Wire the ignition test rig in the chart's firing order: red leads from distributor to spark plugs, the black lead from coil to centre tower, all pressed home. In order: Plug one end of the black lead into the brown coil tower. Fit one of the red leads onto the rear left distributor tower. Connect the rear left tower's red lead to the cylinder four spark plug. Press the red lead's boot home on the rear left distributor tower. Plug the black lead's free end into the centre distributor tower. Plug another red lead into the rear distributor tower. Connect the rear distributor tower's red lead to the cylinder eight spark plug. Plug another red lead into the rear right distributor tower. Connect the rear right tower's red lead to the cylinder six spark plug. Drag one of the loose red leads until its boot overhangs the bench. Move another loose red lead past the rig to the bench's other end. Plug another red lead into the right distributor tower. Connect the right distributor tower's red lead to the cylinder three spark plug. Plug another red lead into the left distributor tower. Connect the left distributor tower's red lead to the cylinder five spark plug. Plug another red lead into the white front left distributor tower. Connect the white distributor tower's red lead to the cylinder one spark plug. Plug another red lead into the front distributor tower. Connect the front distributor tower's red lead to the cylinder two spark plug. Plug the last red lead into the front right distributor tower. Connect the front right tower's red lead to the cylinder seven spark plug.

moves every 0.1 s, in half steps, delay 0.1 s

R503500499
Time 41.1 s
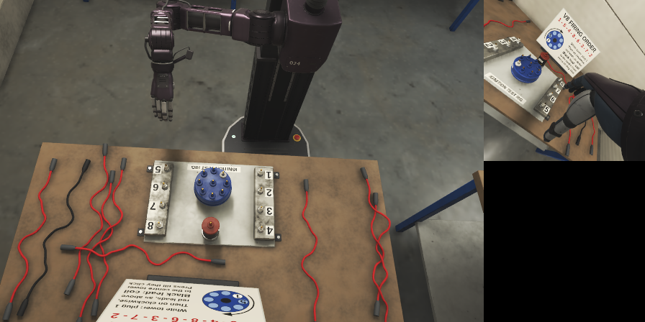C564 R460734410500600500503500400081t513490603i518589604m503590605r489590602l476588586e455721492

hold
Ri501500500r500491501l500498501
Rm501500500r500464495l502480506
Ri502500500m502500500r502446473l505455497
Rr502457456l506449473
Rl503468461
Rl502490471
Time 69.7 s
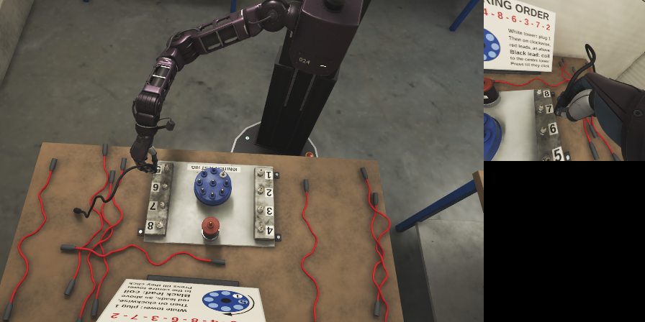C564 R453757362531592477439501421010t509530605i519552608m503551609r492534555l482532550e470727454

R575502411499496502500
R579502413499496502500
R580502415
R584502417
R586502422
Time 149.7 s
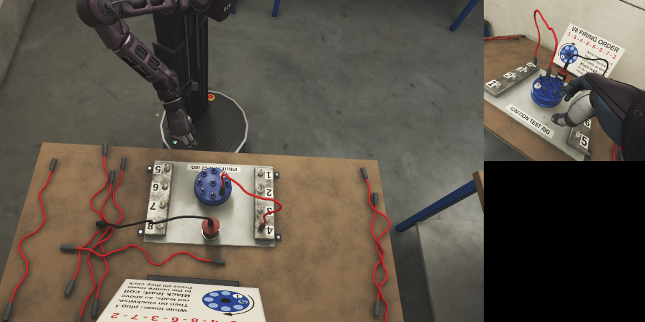C564 R479757395537593496508492401034t512516605i520563606m505562605r492533556l482533550e421667435

B507486500
B513473499
B517465498
B518463498
B515471499
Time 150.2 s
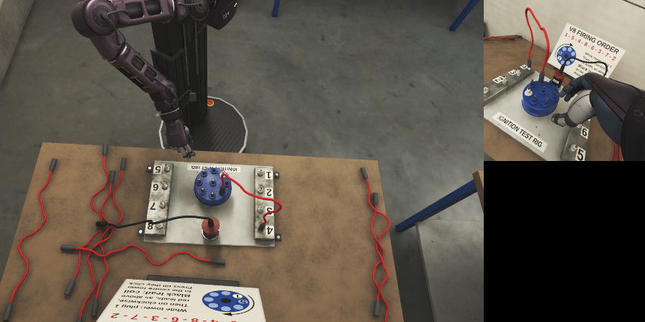C564 R477758379537593496507493401034t512516605i520563606m505562605r492533556l482533550e419667420

B508484500
hold
R504492515
hold
hold
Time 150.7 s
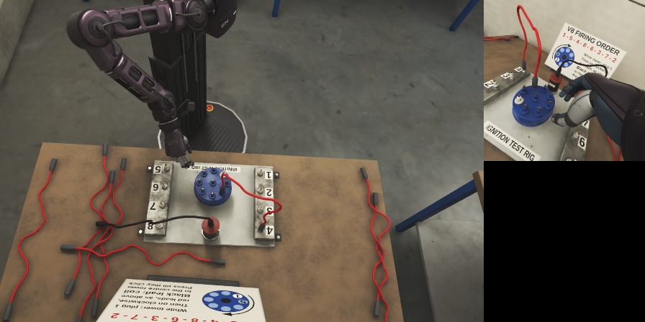C564 R477756377537593495507492401034t512516605i520563606m505562605r492533556l482533550e419667416

hold
hold
hold
hold
hold
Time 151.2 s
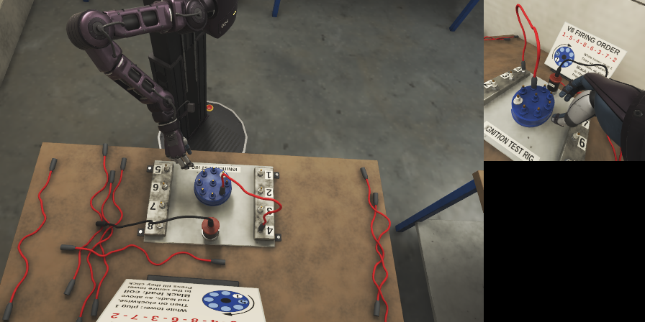C564 R477757376537593496507493401034t512516605i520563606m505562605r492533556l482533550e419667416

hold
R463502481498508510500
R424502464495514520500
R402502454492520527500
R401504453491522529500
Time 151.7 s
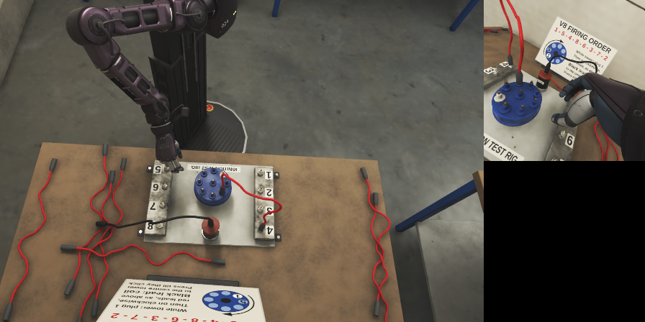C564 R467758371528596492502491400034t512516605i520563606m505562605r492533556l482533550e419665417

R404504454492524532500
R408504456494524532500e526486481
R411504455493524534500e532490473
R412504456493524534500
R412506456493526534500
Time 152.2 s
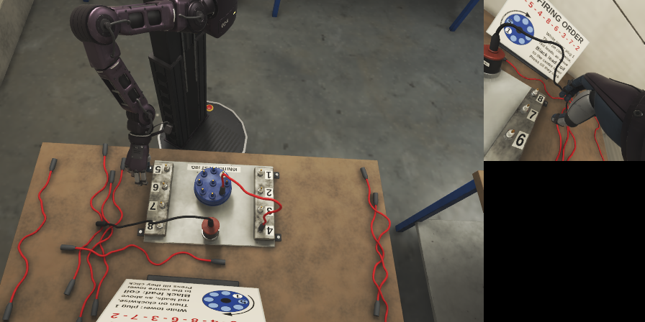C564 R440759358496598482484482403034t512516605i520563606m505562605r492533556l482533550e425661414

R412506456494526532500
R409508454494524532500
R411514455496524533500
R423538456497524531500
R439562461495524531500
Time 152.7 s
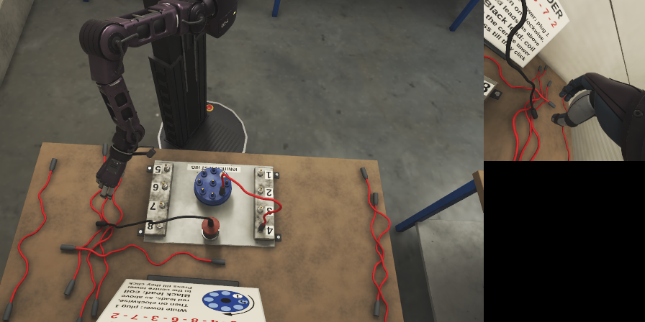C564 R416763346466593483470472409034t512516605i520563606m505562605r492533556l482533550e430669405

R465578471497520527500
R486576483497516521500
R499552493499510513500
R503526499
R501508503
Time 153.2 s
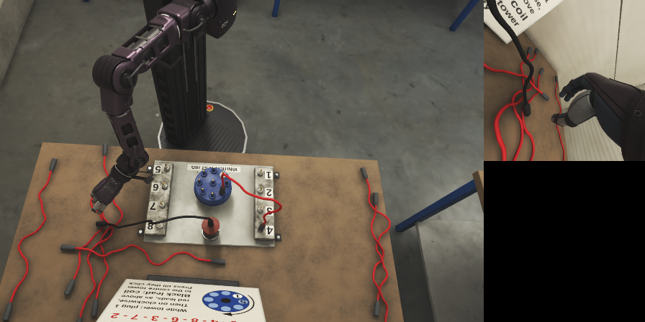C564 R411777341451586486464466413034t512516605i520563606m505562605r492533556l482533550e433687398

R499502502
hold
hold
hold
R485532493503502503500
R470566484508504506500
